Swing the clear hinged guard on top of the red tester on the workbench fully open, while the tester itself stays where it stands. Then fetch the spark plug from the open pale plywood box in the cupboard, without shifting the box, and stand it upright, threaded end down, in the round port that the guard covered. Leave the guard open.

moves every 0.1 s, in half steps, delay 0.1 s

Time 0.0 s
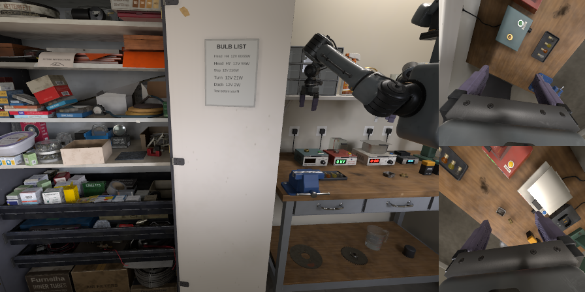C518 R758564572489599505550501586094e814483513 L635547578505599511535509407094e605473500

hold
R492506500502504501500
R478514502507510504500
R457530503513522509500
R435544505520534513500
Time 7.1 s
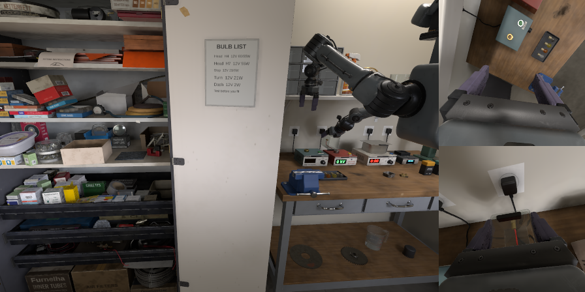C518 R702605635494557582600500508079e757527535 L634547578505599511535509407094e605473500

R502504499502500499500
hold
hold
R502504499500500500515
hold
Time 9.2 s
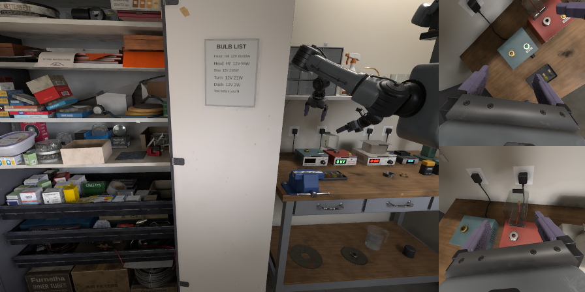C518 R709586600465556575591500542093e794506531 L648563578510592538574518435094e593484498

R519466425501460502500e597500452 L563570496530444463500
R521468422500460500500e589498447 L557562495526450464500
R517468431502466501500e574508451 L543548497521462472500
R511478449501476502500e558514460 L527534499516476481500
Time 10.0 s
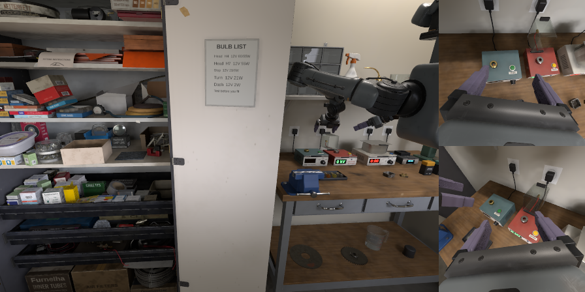C518 R715576578440555558569500572093e823507515 L664581577512575566598500482094e591500504

hold
B496499500
B485495500
B470490500
L502504493500500500500 B458486500
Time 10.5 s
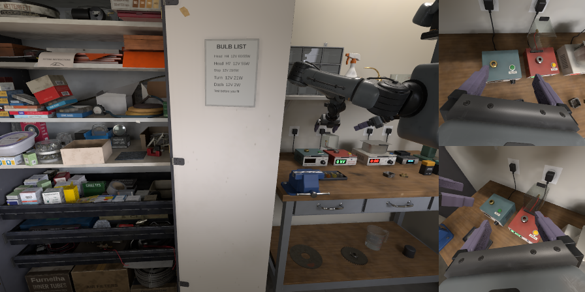C518 R715575576439555558569500572093e824507513 L664581575512574566598500482094e592500502

B452484500
R499500498 B453484500
B459486499
B471490499
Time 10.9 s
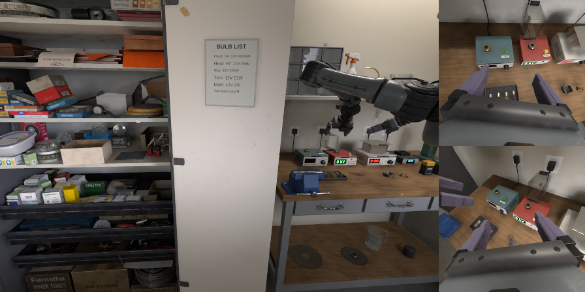C518 R724576556440555558569500572093e832507494 L673581555512575566598500482094e600500483

B486495500
B491501500
B481505500
B466508500
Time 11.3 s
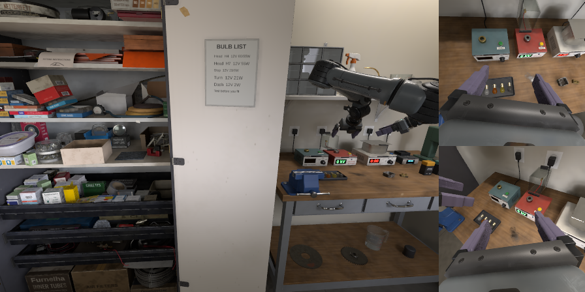C518 R727576548440555558569500572093e836507484 L676581547512574566598500482094e604500474

B456509500
B454509500
B461507500
B474505500
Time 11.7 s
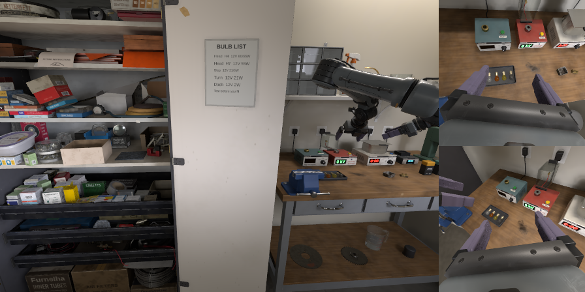C518 R725576530440555558569500572093e833507467 L674581529512575565598500481094e601500457

hold
B497504500
L502498506 B495510500
B488517500
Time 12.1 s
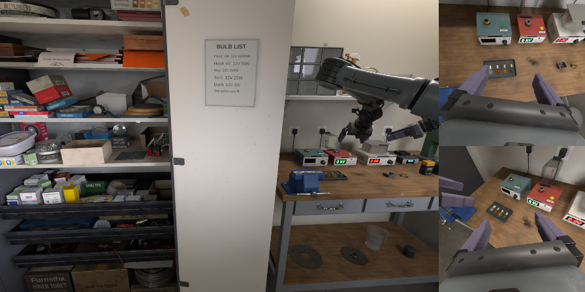C518 R724576523440555558569500572093e832507460 L673581522512574566598500481094e600500449

B482523500
B477529500
B474535500
B470540500
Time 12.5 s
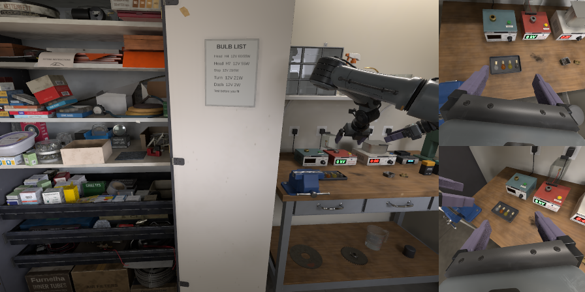C518 R715576515440555558569500572093e823507452 L664581514512574566598500481094e591500442

B467544501
B464547501
B462550500
B460552500
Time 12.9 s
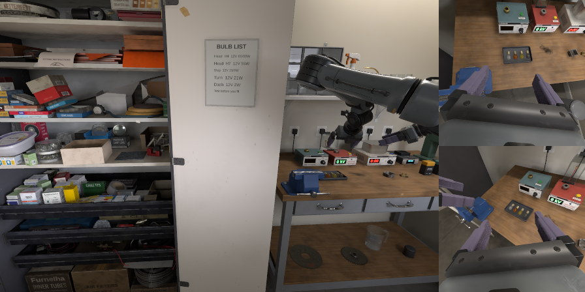C518 R696576499440555558569500572093e805507437 L645581498512574566598500482094e573500426

B459554500
B458555500
B457556500
B458555501
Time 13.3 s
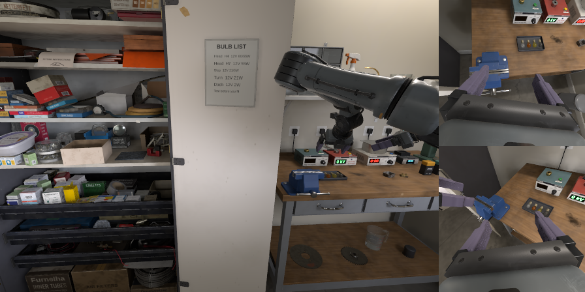C518 R674576479440555558569500572093e782507417 L623581478512574566598500482094e550500406

B460553501
B461551500
B463549500
B466545500
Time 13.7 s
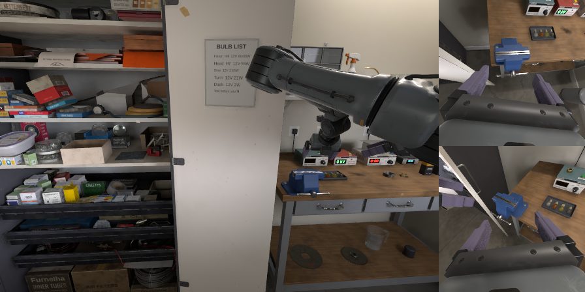C518 R651576459439555558569500572093e760507397 L600581458512574566598500482094e528500386

B469541501
B472536501
B476531500
B481526500
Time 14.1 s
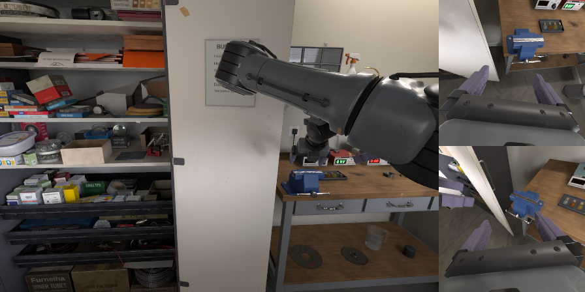C518 R633576444439555558569500573093e742507382 L582581442512574566598500482094e510500370

B485520500
B490513500
B495507500
B499503500
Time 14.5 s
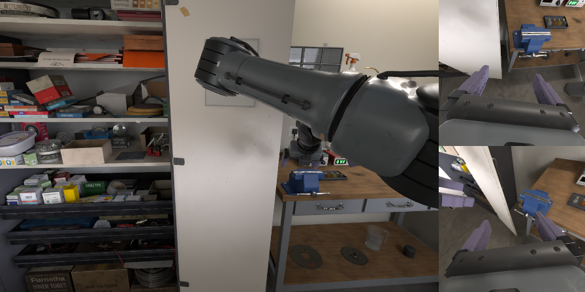C518 R624576436439555558569500573093e733507374 L574581435512575566598500482094e501500362

B501506500
B501513500
B502521500
B502527500
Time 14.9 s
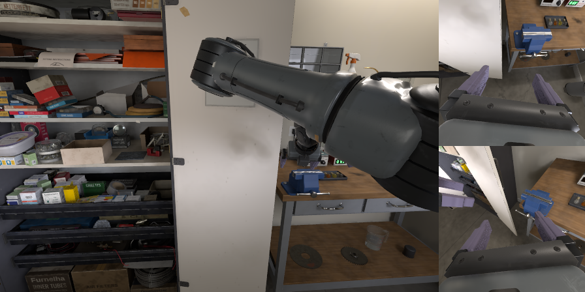C518 R622576436439555558569500573093e730507374 L571581435512574566598500482094e498500362

B503534500
B504540500
B504545500
B504550500
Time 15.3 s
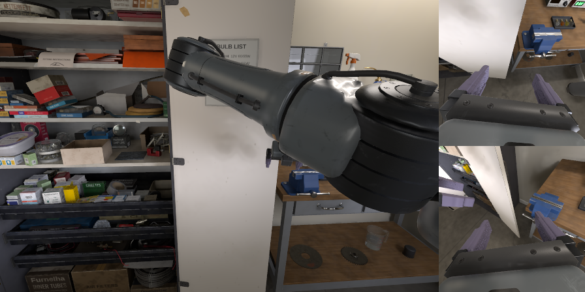C518 R607576436439555558569500573093e716507374 L557581435512574566598500482094e484500362

B505555500
B506559500
B506563500
B506566500
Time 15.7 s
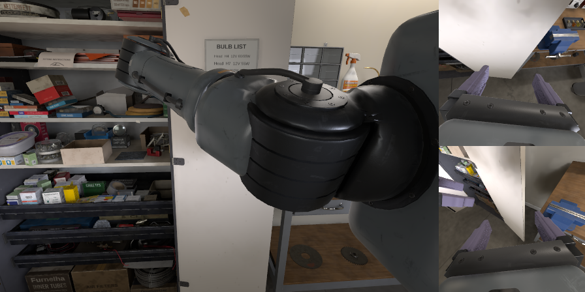C518 R583576437439555558569500573093e692507374 L532581435512574566598500482094e460500363

B506568500
B506569500
B507570500
B507571500
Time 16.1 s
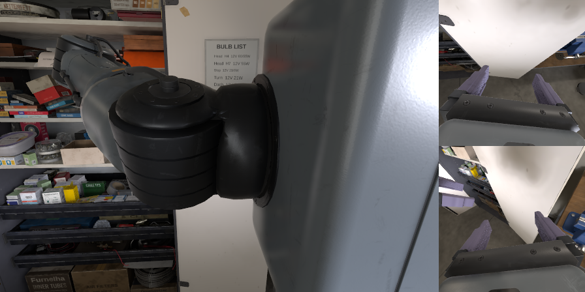C518 R553576437439555558569500573093e662507375 L502581436512574566598500482094e430500363

B507570501
B506569501
B506568500
B506566500
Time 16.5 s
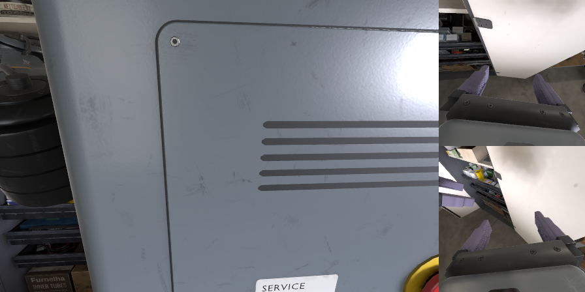C518 R521576438439555557569500573093e630507375 L470581436512574566598500482094e398500363

B506562500
B506558500
B505554500
B504549500
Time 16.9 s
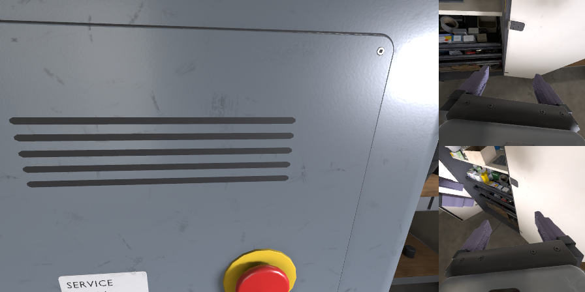C518 R493576438439555558569500573093e602507376 L443581437512574566598500482094e370500364

B504544500
B504538500
B503532500
B502526500
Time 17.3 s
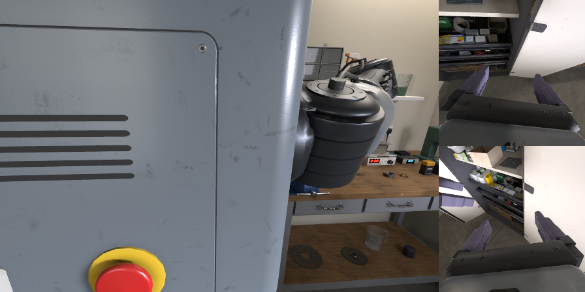C518 R473576438439555558569500573093e582507376 L422581437512574566598500482094e350500364

B502519500
B501512500
B501506500
B502505500
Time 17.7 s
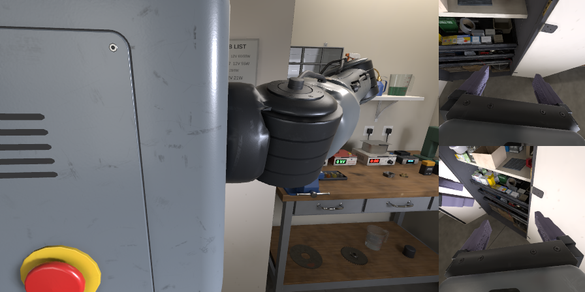C518 R464576438439555558569500573093e573507376 L413581437512574566598500482094e341500364

B506510500
B511518500
B516528500
B521536500
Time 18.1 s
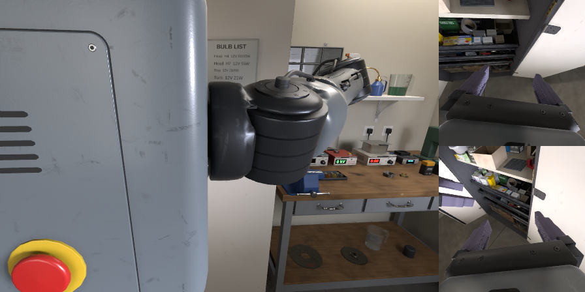C518 R460576440439555558569500573093e569507378 L409581439512574566598500482094e337500366

B525542500
B529547500
B531552500
B532555500
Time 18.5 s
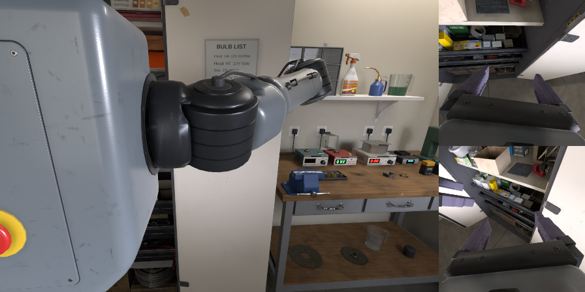C518 R441576450439555558569500573093e550507388 L391581448512574566598500482094e318500376

B534557500
B535558500
B534557500
B532555500
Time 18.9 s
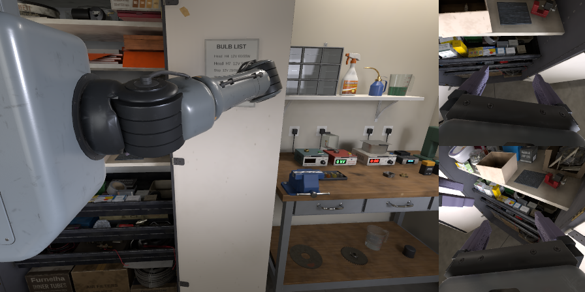C518 R415576463439555558569500573093e524507401 L364581461512574566598500482094e292500389

B530551500
B528547500
B525542500
B521535500
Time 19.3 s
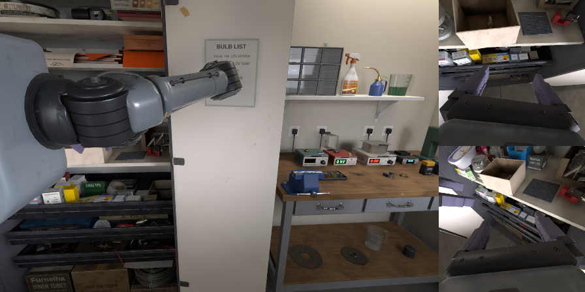C518 R391576475439555558569500573093e500507412 L340581473512574566598500482094e268500400

B517527500
B512519500
B506511500
hold
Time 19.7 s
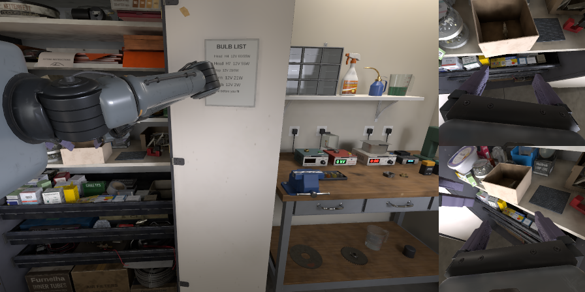C518 R377576481439555558569500573093e486507419 L326581480512574566598500482094e254500407

hold
hold
hold
hold
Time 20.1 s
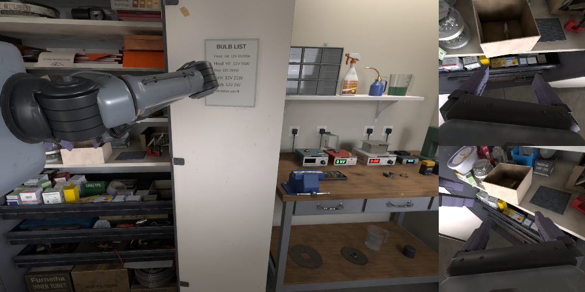C518 R377576481439555558569500573093e485507419 L326581480512574566598500482094e253500407

hold
R495502512500500500495 L501500502500492494492
R486506524502498501484 L501498504502482483470
R479510537503498503500 L500496508502466470500
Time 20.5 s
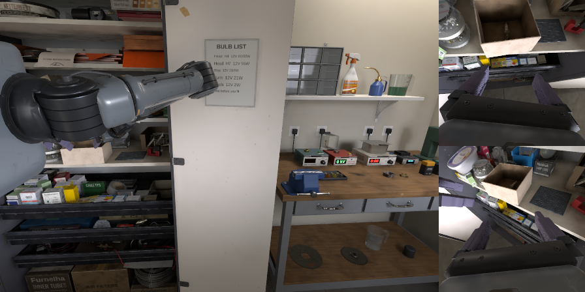C518 R376576482439555558569500573093e485507420 L326581480512574566599498484094e253500407

R474512544503498503479 L501496510503452458460
R474512548503498503500 L501498512503442450460
R472512549503498503489 L502496514504440445471e502524508
R474514548503498503500 L502496514505440443500e502522506
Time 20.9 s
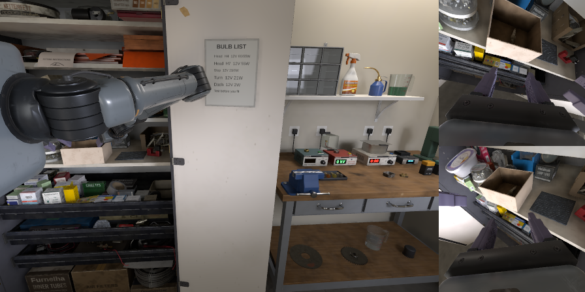C518 R371579492437552558567500574067e479510425 L326580482510569571593469517054e252505408

R472514549503498505489 L501496512505442441500e499526504
R472514549503498505500 L501496512506444438500e497530503
R473514546503498503495 L502496514508444438500
R479508539502498501500 L502496514508446436500
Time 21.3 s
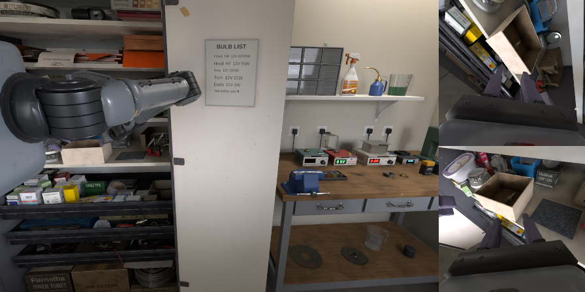C518 R364582503434549558566500575045e470514430 L326580485506563578555433550040e252511409

R486506526502498501500 L503496512507448434500
R491504515 L501496512509448433500
L501494512511450433500e499534498
L501494512511452433500
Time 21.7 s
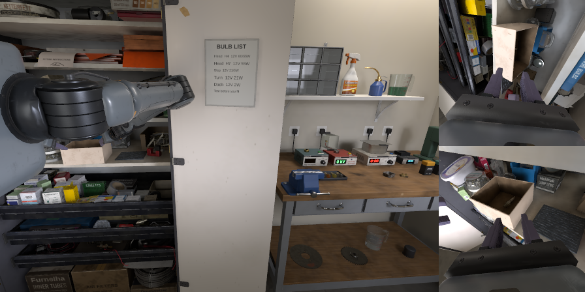C518 R361583509433547557565500576040e465517433 L327579488503555583494417555040e252520409

L501494512513454430500
L501496512513456430500
L501496512513458430500e496538491
L501496512514460428500e495528489
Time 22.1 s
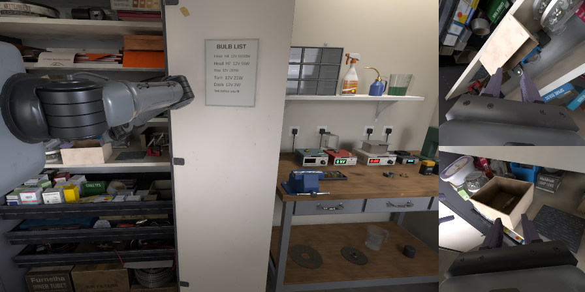C518 R361584509433547557565500576040e465517433 L327577491499547588435432535040e251529408

L501494512516462427500e496520491
L501496510515466432500
L503496510515470438500
L502496508511478454500
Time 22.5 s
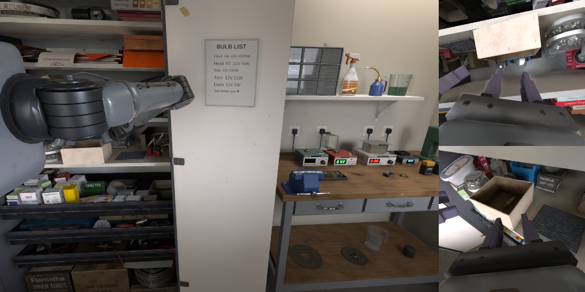C518 R361584509433547557565500576040e465517433 L327577494495538592403475505040e250535406

L502496506507486471500
L501496502505494486500
hold
hold
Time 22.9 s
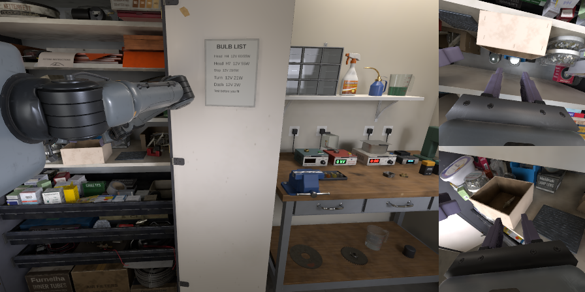C518 R361584509433547557565500576040e465517433 L327576495493534594400500492040e251536406

hold
hold
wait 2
L500500516502500501500
L500500539506500500500
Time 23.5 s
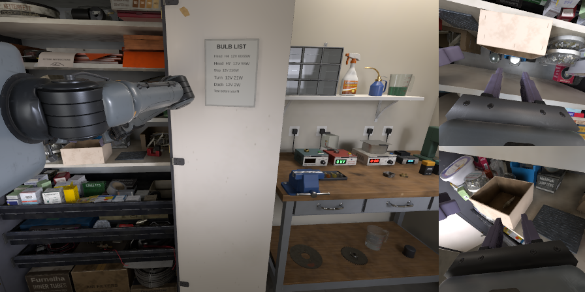C518 R361584509433547557565500576040e465517433 L327576495493534594400500493040e251536406

L501500566511502501500e529466532
L502500584513502501500e539468537
L499504591506502500500e539496531
L498514587498502501500e535518522
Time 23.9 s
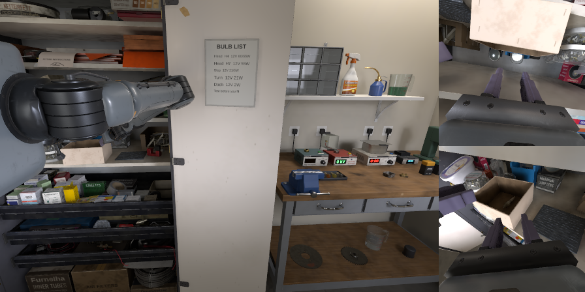C518 R361584509433547557565500576040e465517433 L327576508494527596400500493040e257530413

L496522580490500501500e534526518
L496530571483500498500e536528517
L497540552474500496500e535526516
L497552534467500499500
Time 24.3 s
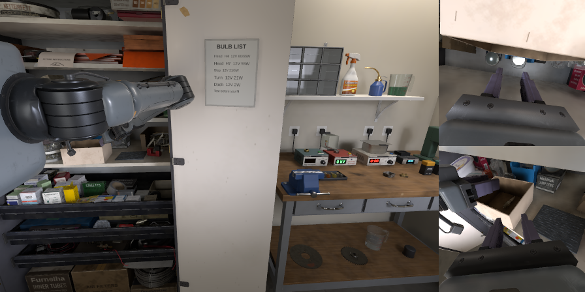C518 R361584509433547557565500576040e465517433 L327580526494533594400500494040e265535417

L496558526463500500500
L496558526464500497500
L498550525472500497500
L500544523481500499500
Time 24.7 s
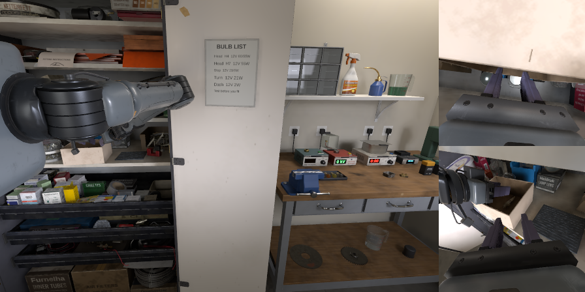C518 R361584509433547557565500576040e465517433 L326592533495556583400500494040e275540421

L499536519487500499500
L498528515489500499500
L498514509
L501504504
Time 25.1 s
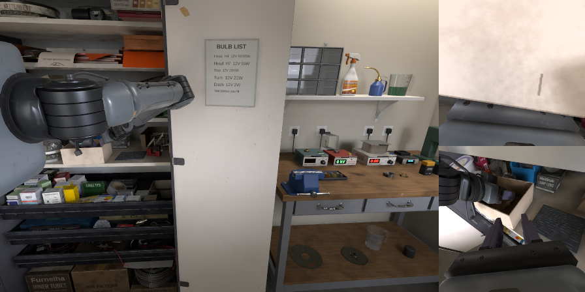C518 R361584509433547557565500576040e465517433 L326600538495565575400500494040e283542424

hold
hold
L500508500496500501500
L500518500490500501500
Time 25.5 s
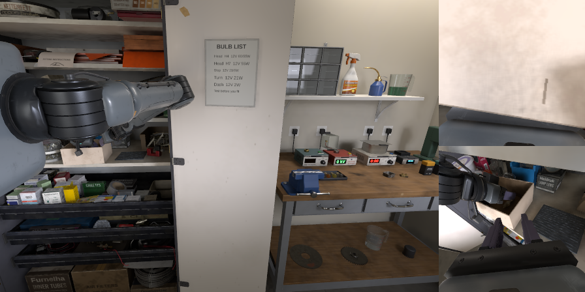C518 R361584509433547557565500576040e465517433 L326601538496566575400500494040e284542424

L500524500487500499500
L500526500487500499500
L500526500487500499500
L502520499489500499500
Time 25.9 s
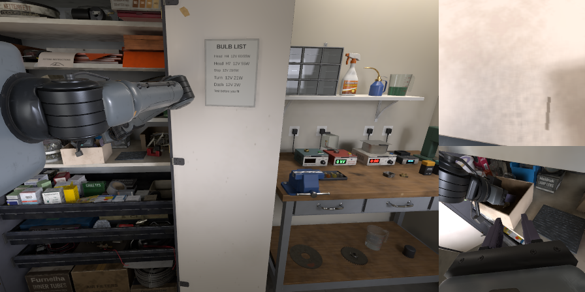C518 R361584509433547557565500576040e465517433 L326606538496572569400500494040e290542426

L500510500494500500500
hold
L500500500
L500500500500500500460
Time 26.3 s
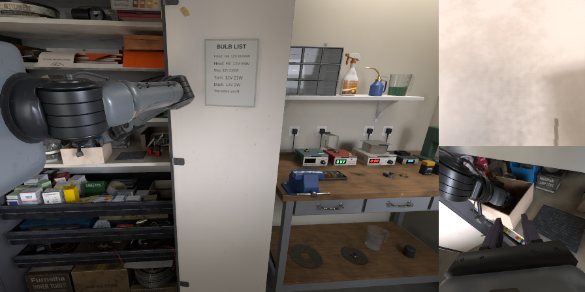C518 R361584509433547557565500576040e465517433 L326609538496576565400500494040e294542426

Le501494502
hold
hold
hold
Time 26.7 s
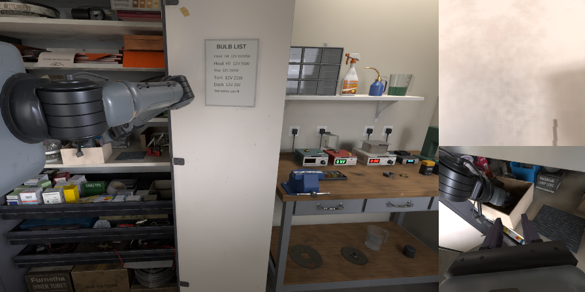C518 R361584509433547557565500576040e465517433 L326609538496576565400500494027e294541427

hold
hold
hold
L500488500506500500500
L499474498515500500500
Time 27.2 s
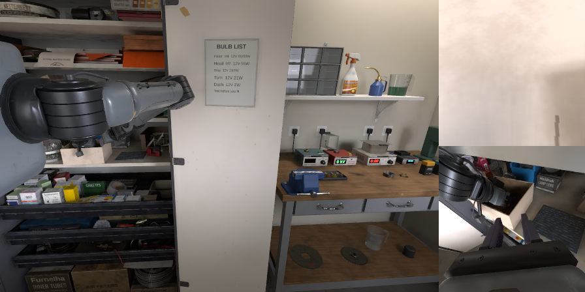C518 R361583509433547557565500576040e465517433 L326608538496576565400500494010e294541427

L499460498519500501500
L500454494521500503500
L502452485519500501500
L502452477519500501500e448488485
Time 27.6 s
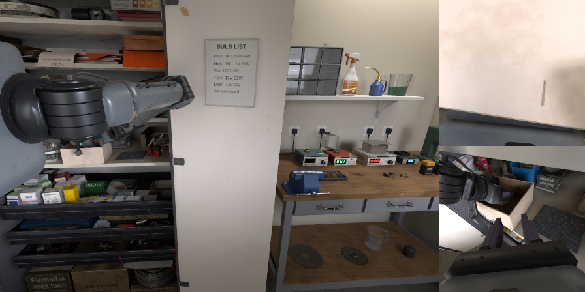C518 R361584509433547557565500576040e465517433 L326601537495566575400499494010e284541424

L501450473523500500500e445488481
L502448475527500501500e449490480
L502448475532500502500e454486481
L504448474533500501500
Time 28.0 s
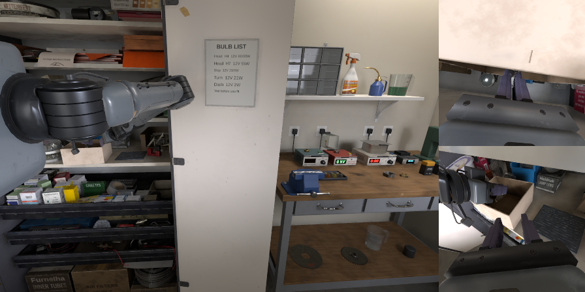C518 R361584509433547557565500576040e465517433 L326590532495552585400500494010e272539420

L503452464532500502500
L503460450527502501500
L502468431521500501500e462470481
L504476414515500502500e467466484
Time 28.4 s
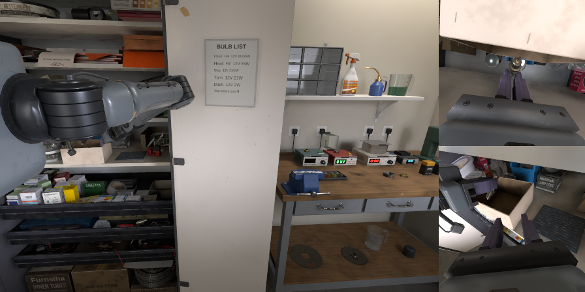C518 R361584509433547557565500576040e465517433 L327579523495531595400500494010e263535416

L509484402509500502500e474462486
R501500498 L512492396506506500500
R502496485501494504500 L524496403505526497500e475452482
R502494468502488508500e524500489 L535500412505546495500e456484468
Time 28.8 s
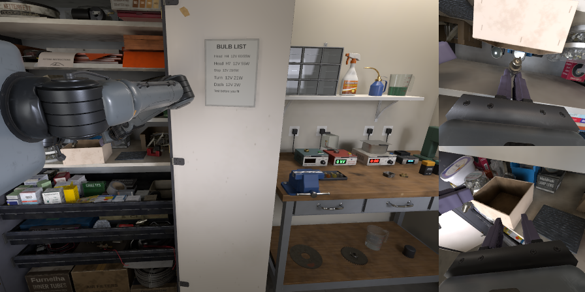C518 R361583509433547557565500576040e465517433 L329575502496524597400500496010e257526413

R506488445505478511500 L544496424509560494500e441518443
R507482424506470515500 L547492434511568493500e434530431
R510482413505466517500 L547494436510570491500e439534427
R509480409505464519497 L546496432510570491500e453518438
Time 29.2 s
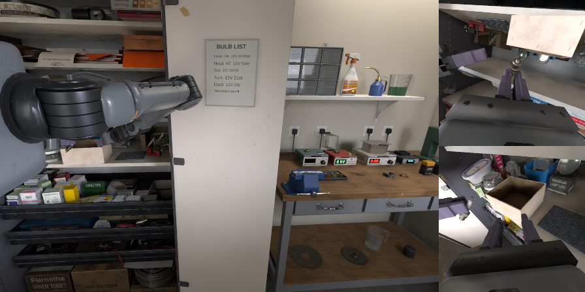C518 R362581497421540547552502585040e473517429 L337575485537518591407504537010e245527402

R510480406506464521500 L545496428511572493500e467510453
R511478408508464521500 L543494429511572493500e480502470
R511478408507462519500 L541498427508570492500e494498491
R513478408505462519500e535524470 L538498426508570492500e504494509
